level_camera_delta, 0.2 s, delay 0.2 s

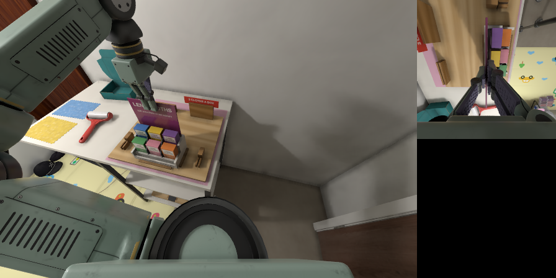R -184 276 367, 0 100 0, -25 0 -97, 2. Base. Camera 502, 0 78 63, 100 0 0

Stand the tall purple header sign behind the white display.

R499520498500500500499 B500500500
